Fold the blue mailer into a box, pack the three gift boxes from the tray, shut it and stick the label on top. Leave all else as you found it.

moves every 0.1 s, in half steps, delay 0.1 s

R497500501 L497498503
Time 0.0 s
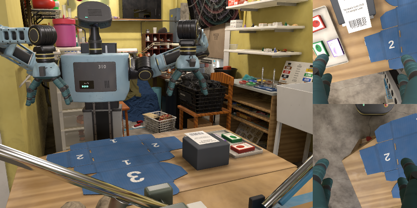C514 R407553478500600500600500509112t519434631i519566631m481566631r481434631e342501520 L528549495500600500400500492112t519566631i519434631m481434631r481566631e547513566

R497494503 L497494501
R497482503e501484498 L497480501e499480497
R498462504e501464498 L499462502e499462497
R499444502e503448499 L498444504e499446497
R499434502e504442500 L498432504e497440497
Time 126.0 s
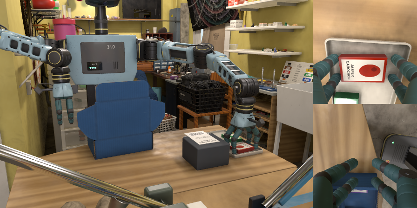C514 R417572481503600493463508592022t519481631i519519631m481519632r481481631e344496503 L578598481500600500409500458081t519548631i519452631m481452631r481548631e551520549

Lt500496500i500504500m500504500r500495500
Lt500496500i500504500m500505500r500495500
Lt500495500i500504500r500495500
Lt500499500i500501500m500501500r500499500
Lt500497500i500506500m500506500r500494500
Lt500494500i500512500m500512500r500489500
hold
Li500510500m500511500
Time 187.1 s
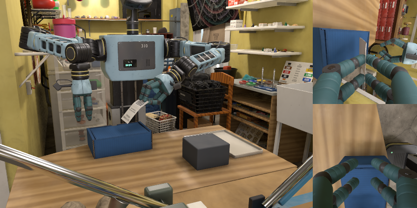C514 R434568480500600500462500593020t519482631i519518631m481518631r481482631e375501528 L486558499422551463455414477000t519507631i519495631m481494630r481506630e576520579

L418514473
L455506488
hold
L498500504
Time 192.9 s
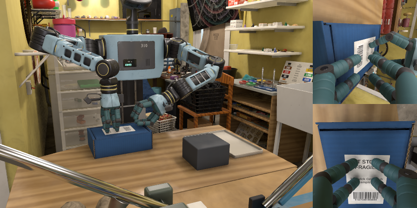C514 R457582489501600499462502592020t519482631i519518631m481518631r481483631e390502519 L482577499418547466457412482013t519515631i519486631m481484631r481515631e570536579

hold
Rm500500499
Rm500500499
Rm500499500r500489503
Rt500500501m500500501
Rm500500501 L499500497
hold
Rr500489503
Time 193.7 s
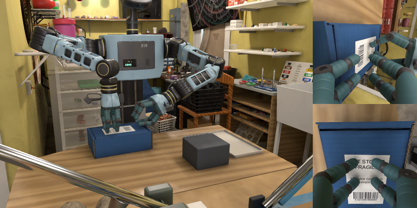C514 R457582489501600498462502592020t519482631i519518631m481518631r481483631e391502519 L482577499418547466457412482014t519515631i519485631m481485631r481515631e570536579

hold
Rr500488503
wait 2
R519490511 L532490512
R543472522m500500499 L563480526t500506500i500494501m500494500r500506500
R571470532 L589466536t500508500i500492501m500492500r500508500
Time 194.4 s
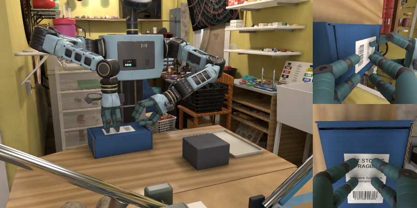C514 R458582489500600499462501593020t519482632i519518631m481518631r481478632e391502519 L484576500418547466457412482015t519515631i519485631m481485631r481515631e571536579

R581482539r500502500 L595458543i500493500e558474562
R564504534t500500499r500508498 L593452547
R535522520r500509497 L584452543
R512528508m500500501r500507498 L559466529r500501500
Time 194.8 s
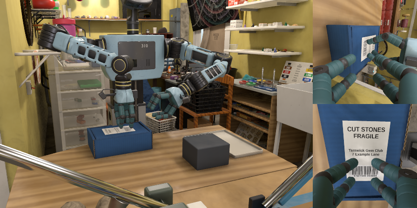C514 R470579494499600500462500593020t519482631i519518631m481518630r481477633e399500516 L500569506419547466457412482029t519523631i519478631m481477631r481522631e581532589

R501528503
R497518501
L501498503
R497514503
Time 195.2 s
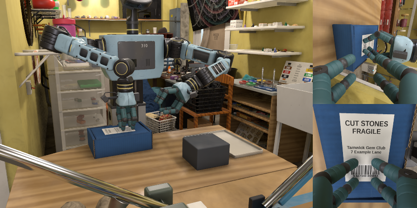C514 R471582495500600499462501593020t519482631i519518631m481518631r481482631e401501515 L505566509418547466457412482030t519523631i519477631m481477631r481523631e585530595

hold
hold
R491472500r500501501
R477434498t500492501i500507500m500507500r500494501e476470513
R445416490t500489501i500510500m500511500r500489501
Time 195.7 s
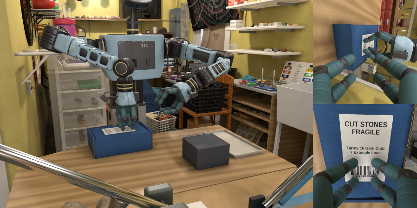C514 R470579494500600500462500593022t519481631i519519631m481519631r481481631e400500516 L505566508418547466457412482030t519523631i519477631m481477631r481523631e584530595

R408426489t500491500m500510500r500490500
R384444484
R372458481
R369464478
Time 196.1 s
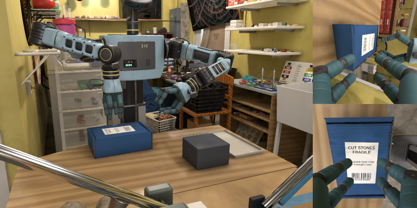C514 R456569492500600499462501593039t519472631i519527631m481528632r481472632e389497521 L505566509418547466457412482030t519523631i519477631m481477631r481523631e585530595

R368466477
R367464479
R368464481e424524560
R369464480r500501500
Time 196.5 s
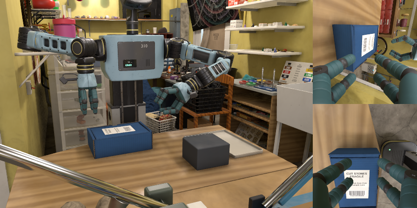C514 R434563488501600500462501593040t519472631i519528631m481528632r481471631e372501530 L505566508418547466457412482030t519523631i519477631m481477631r481523631e585530595

R375468480
R411478488
R450488495
hold
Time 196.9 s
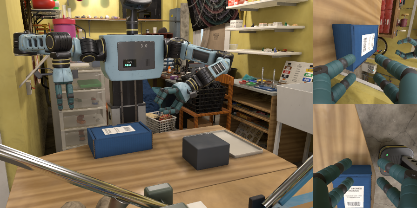C514 R416558485501600500462500593040t519472631i519528631m481529632r481472631e362506539 L505566509418547466457412482030t519523631i519477631m481477631r481523631e585530595

hold
hold
hold
hold
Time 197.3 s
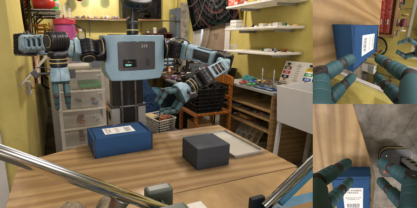C514 R415558485500600500462500593040t519472631i519528631m481529632r481472631e362507540 L505566509418547466457412482030t519523631i519477631m481477631r481523631e585530595

hold
hold
hold
hold
